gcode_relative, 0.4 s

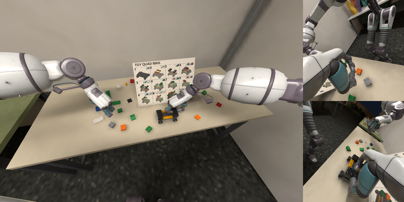R 595 -99 54, 2 0 -100, -26 97 -1, 13, tips 25 34 133, 26 80 135, 9 55 79. L 492 280 135, 1 0 -100, 39 92 1, 0, tips 23 -51 131, 31 -64 134, 9 -55 80. Base. Head 6 51. Camera 218 8 605, 63 7 -77, 11 -99 0

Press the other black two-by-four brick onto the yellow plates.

T1 G91 G1 X0.2 Y-0.8 Z-8.7 A-0.2 B1.5 C0.3 S0.0
T2 G91 G1 X0.0 Y0.0 Z0.0 A0.0 B0.0 C0.0 S0.3
T2 M100 (thumb) -0.5 1.5 0.1
T2 M100 (index) 0.3 -1.9 0.7
T2 M100 (middle) 0.0 0.3 4.2
